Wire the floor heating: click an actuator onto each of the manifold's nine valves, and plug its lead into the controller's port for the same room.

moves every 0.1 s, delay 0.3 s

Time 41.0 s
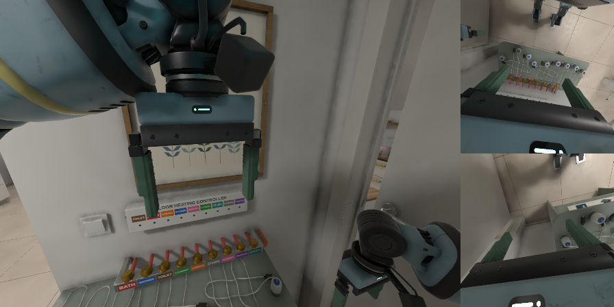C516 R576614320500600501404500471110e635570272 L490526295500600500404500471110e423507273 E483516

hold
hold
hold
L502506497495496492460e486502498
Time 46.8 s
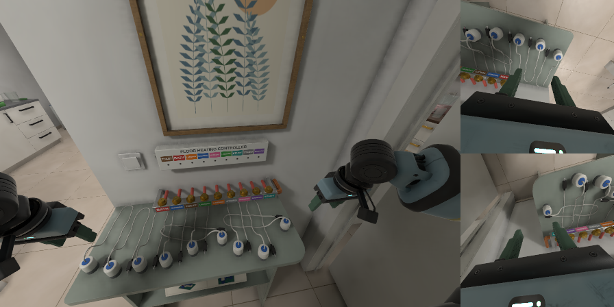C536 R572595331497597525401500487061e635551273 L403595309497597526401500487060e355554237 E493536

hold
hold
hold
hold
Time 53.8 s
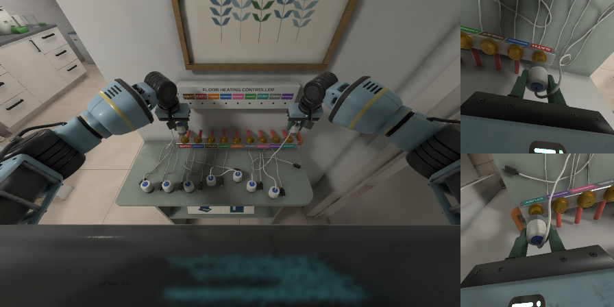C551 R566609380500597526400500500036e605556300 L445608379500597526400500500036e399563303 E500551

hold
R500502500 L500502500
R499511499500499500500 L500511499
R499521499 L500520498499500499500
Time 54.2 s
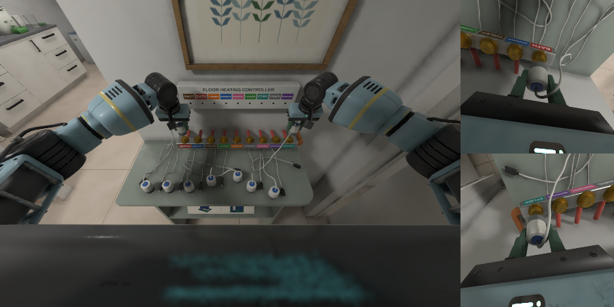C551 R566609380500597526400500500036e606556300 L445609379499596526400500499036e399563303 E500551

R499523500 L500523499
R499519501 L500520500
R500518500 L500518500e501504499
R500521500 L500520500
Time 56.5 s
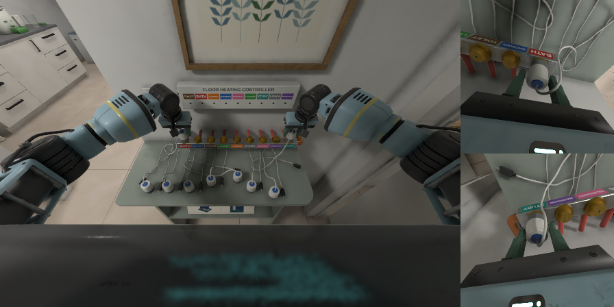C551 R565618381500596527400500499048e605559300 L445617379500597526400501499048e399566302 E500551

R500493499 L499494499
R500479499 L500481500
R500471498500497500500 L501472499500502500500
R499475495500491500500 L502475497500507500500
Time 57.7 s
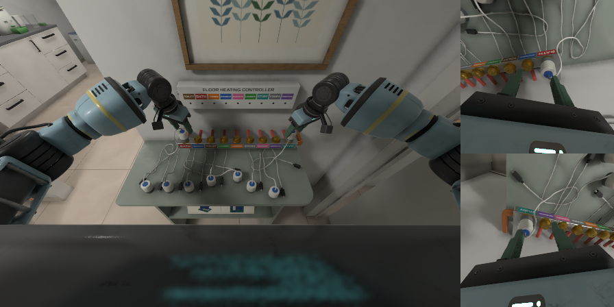C551 R561605369488597523412500452056e614555294 L450604372511597524409500542056e393561300 E500551

R484515462499460501500 L521514474500539500500
R485516462500460500500 L520514474500539500500
R485516463500460500500e500504499 L520515473500538499500
R485517463499460500500 L520515474499538499500
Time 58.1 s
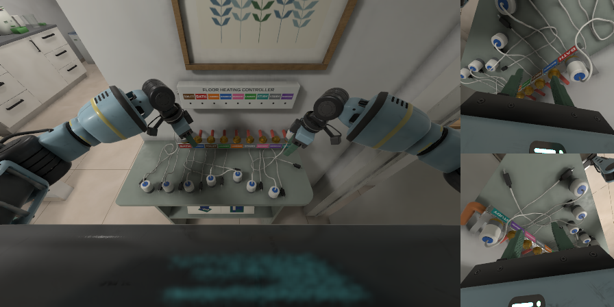C551 R552611351476597510462500408056e619558289 L460609359523597512454500589056e393564299 E500551

R487517466500460500500 L518516475499538500500
R489519467500461500500 L518516475500539500500e513504506
R491520474500467500500 L516517477500538500500e514503506
R494521483500476500500 L513517480500536500500
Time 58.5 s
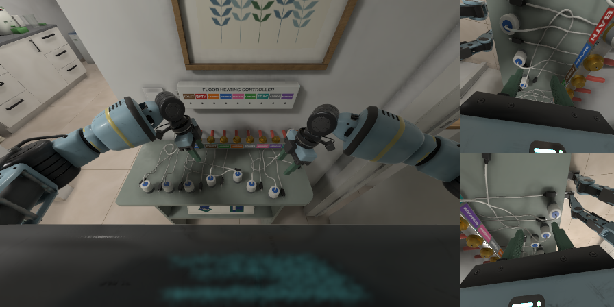C551 R546618334475597495522500402056e619560288 L469615348526597497511500599056e396568299 E500551

R497516493500486500500 L509518485500530499500
R499511498499494500500 L506519491500521499500
L503515496500511500500
R500501500 L501509498500504500500
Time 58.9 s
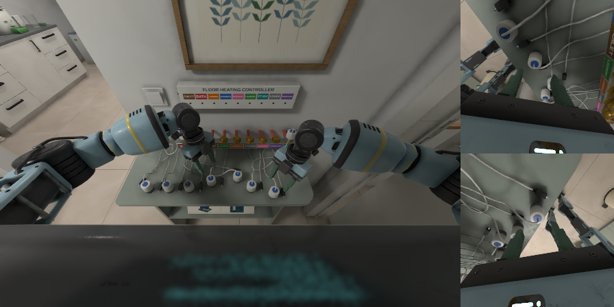C551 R542627323481597484566500425056e616564290 L476623338520597483563501577056e402570302 E500551

L500504499
hold
hold
hold
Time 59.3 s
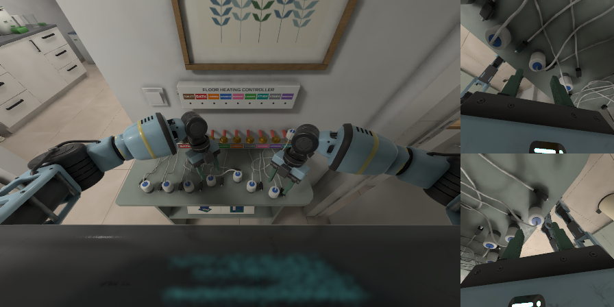C551 R542630322482597482570500428056e615566290 L478629335516596479578500562056e405572302 E500551

L500511499
L500522497501500501500
L500526497
L500524499
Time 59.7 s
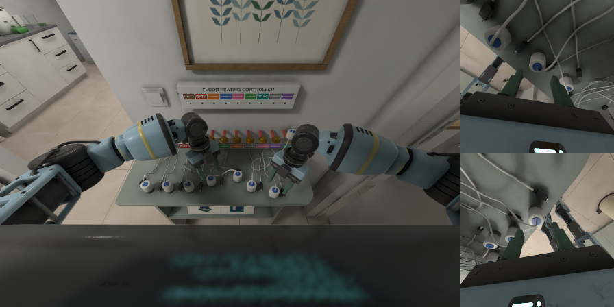C551 R542630322482597482570500428056e615566290 L478630335516597480578500563056e405573302 E500551

L500522499
L500518499500500500460
L500510500500500499460
L500503500500500500460
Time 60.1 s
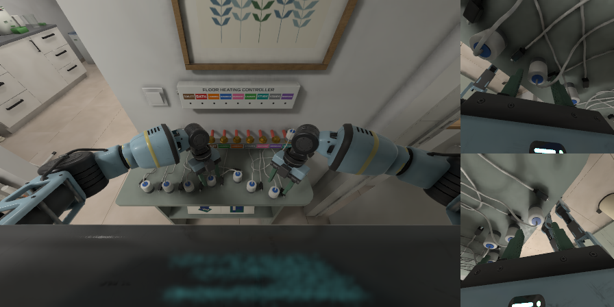C551 R542630322482597482570500428056e615566290 L478641334515597480578500562056e406577300 E500551

L500500500500500500463
L500498500
L500488501500499500500
L501477503500495500500
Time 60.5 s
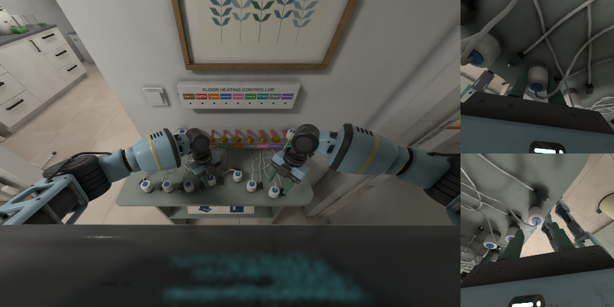C551 R542630322482597482570500428056e615566290 L478644334516597480578500562036e407579300 E500551

L505474506500485500500e496488504
L509477511500475500500
L513478518500467500500
L517479523500462500500
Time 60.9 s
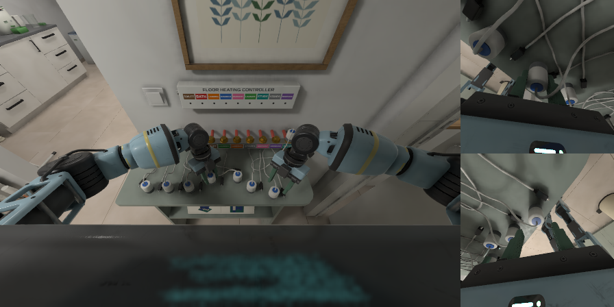C551 R542629322481597482570500428056e615566290 L479638335517597481574500567036e406578300 E500551

L518479526500460500500
L518479527500459500500
L519479527501459500500
L518480527501459500500e519490509
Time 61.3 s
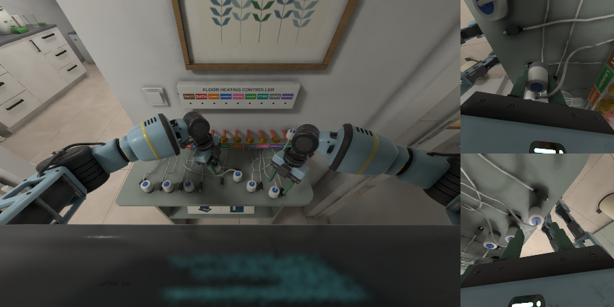C551 R542630322482597482569500428056e615566290 L484630342524597490538500593036e407575302 E500551

L517480528500459500500e521488510
L517481528500459500500
L517482527500459500500
L516480527501459500500
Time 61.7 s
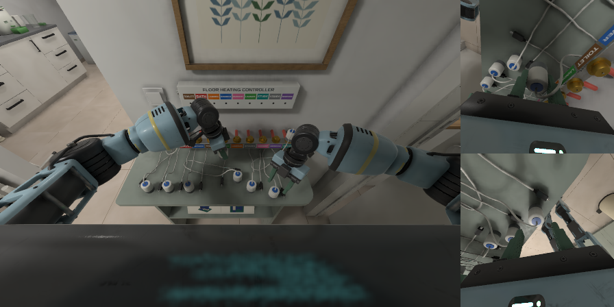C551 R542630322482597482570500428056e615566290 L493619355524597508469499595036e414572306 E500551

L516481527501459500500
L515484525500459500500
L512489523500462500500
L509495521501466500500
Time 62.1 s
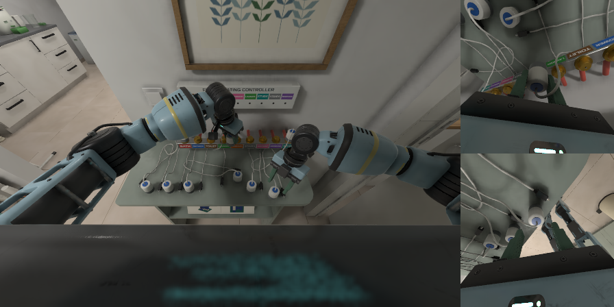C551 R542629322482597482570500428056e615566290 L500611367515597521419499559036e427567310 E500551

L506502516501476500500
R500500500 L503507511501486500500
L500506507500494500500
L500503503500498499500
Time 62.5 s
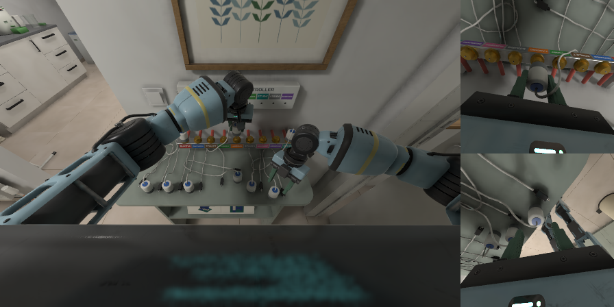C551 R542630322482597482570500428056e615566290 L505607377502597526400500508036e445561311 E500551

hold
L500501500500500500500
hold
hold
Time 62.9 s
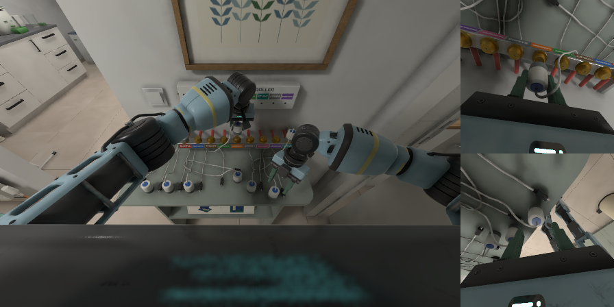C551 R542630322482597482570500428056e615566290 L505609379500596526400500499036e451560310 E500551

L500511499
L499521498e498508498
L499524498e498509498
L500519500
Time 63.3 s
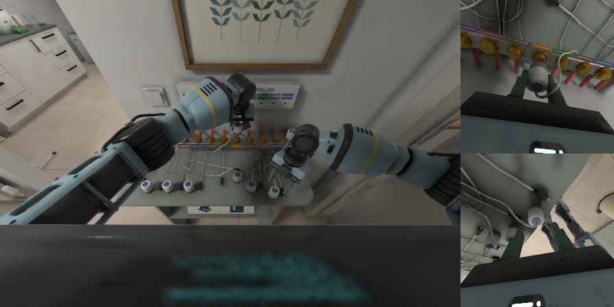C551 R542630322481597482570500428056e615566290 L505610380500596526400500499036e451560310 E500551

L500519500
L500520500
L500520500
L499515499
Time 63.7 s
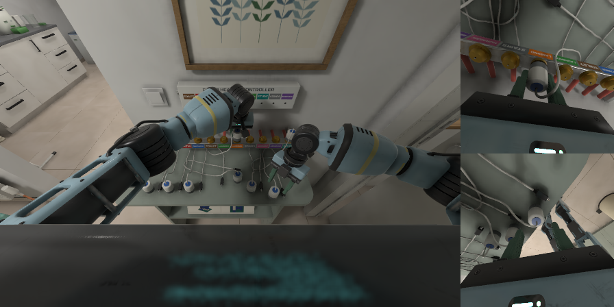C550 R542629322482597482569500428056e615566290 L505618379500596527400500499036e451564310 E500551

L499508499
L500501499
R500498502501500500500 L500499500
hold
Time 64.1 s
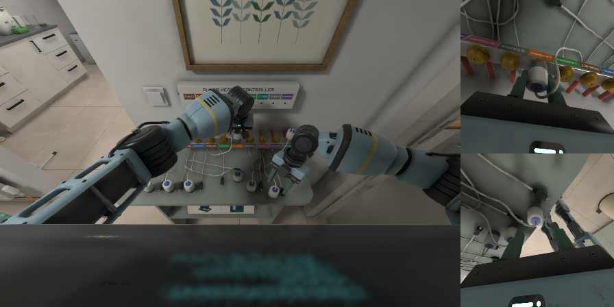C550 R542630322482597482569500428056e615566291 L505619380500596527400500499036e452564309 E500551

hold
hold
R498510499 L500499499499500500512
R497521498
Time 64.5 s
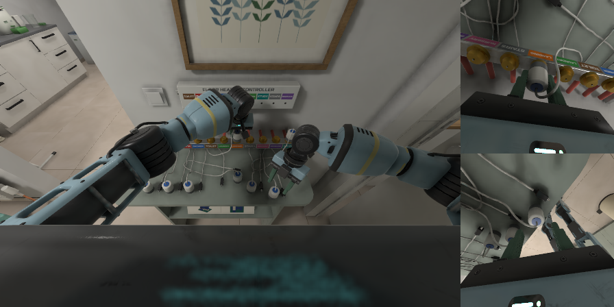C551 R542630322482597482570500428056e615566290 L505619379500596527400500499036e451565309 E500551

R498525497499501500500
R499523498 L500498500500500500500
R499521500 L500486500
R499518500500500500460 L499474500500501500500
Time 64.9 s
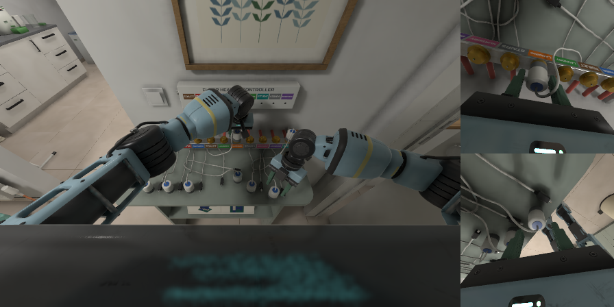C551 R541635322482597482569500428056e614568290 L505619379500596526400500499048e451564309 E500551

R500510500500500500460 L497472497500506500500
R500504499500500500460 L495479492500513500508
R500501500501500500460 L488486485499523500500e464501504
Re501497501 L480494477499532500500e452506501
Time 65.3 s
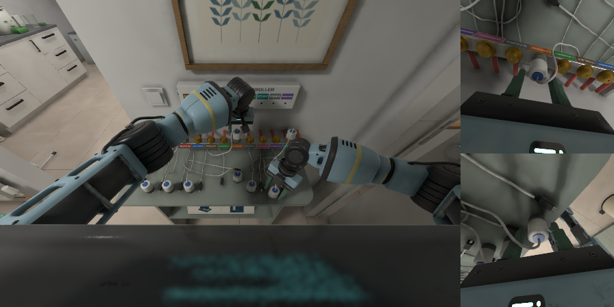C551 R540643322481597482569500427055e613572289 L505612379500596527400500500048e450562310 E500551

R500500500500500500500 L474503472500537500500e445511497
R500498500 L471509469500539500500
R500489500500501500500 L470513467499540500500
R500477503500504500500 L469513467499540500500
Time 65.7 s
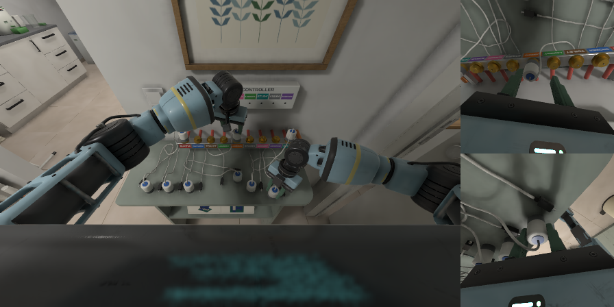C551 R541644322481597482569500428036e613572290 L499606371510596524408500539056e435562311 E500551

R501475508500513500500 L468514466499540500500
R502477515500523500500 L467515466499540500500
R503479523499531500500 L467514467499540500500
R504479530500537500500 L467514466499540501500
